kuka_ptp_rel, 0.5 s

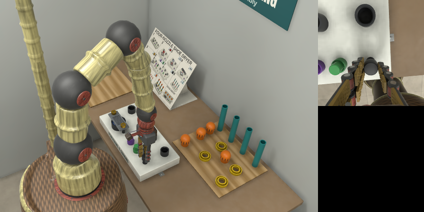R joints -30 7 51 111 0 11 19, 338 179 851, -1 0 -100, 18 -98 0, 30. Torso joints 295. Base. Camera 27 -809 2144, 25 68 -69, 95 -31 4

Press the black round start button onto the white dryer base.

PTP_REL {A1 -0.08, A2 1.96, A3 1.14, A4 -1.41, A5 0.37, A6 -1.70, A7 -0.30}
GRIP(22.4)
